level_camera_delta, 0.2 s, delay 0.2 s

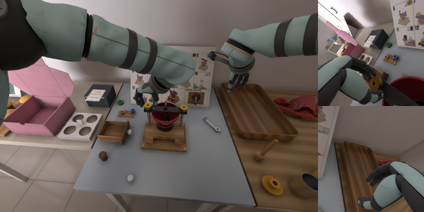R 283 301 417, 0 100 0, 85 0 53, 34, tips 13 16 104, 20 63 105, 5 63 105. L -42 328 355, -1 100 1, 91 1 -42, 31, tips 12 -18 104, 20 -61 105, 6 -61 105. Base. Camera 502, 0 68 73, 100 0 0

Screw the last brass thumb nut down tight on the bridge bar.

R501500499t500501500i499500500m500500500 L501500499500500500481t501485497i499509498m500509498 B500500500
